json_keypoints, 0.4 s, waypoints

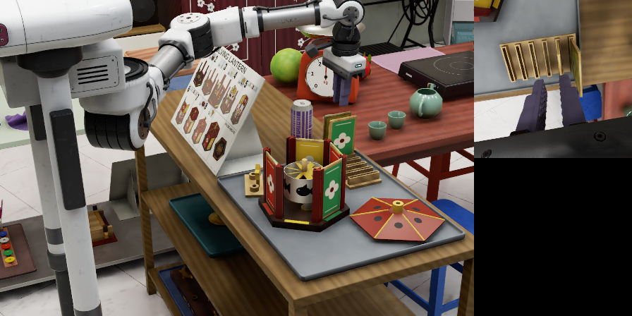R 827 183 200, -1 6 -100, -10 99 6, 16. Base. Camera -50 -1342 894, 33 84 -44, 93 -38 -2
{"arm": {"points": [829.1, 175.4, 319.9, 829.2, 164.8, 199.0, 825.5, 200.8, 201.3]}, "base": [0.0, 0.0, 0.000]}

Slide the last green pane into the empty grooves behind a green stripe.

{"arm": {"points": [845.5, 185.4, 292.4, 845.6, 176.8, 171.4, 845.3, 212.9, 174.2]}, "base": [-0.6, -0.3, 0.000]}
